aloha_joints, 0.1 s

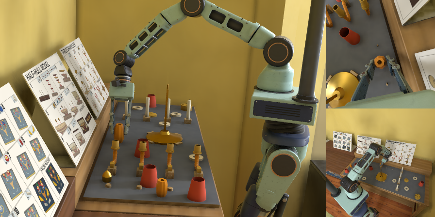R joints 1 61 6 76 24 51 60, 594 129 867, -11 39 -91, 96 27 0, 39. Torso joints 439. Base. Camera 8 1759 1418, 24 -94 -26, -96 -26 6
[0.026, 1.073, 0.096, 1.324, 0.411, 0.897, 1.043, 0.28, 0.439, 0.000, 0.000, 0.000]

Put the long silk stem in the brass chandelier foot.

[0.025, 1.046, 0.095, 1.334, 0.410, 0.912, 1.050, 0.21, 0.439, 0.000, 0.000, 0.000]
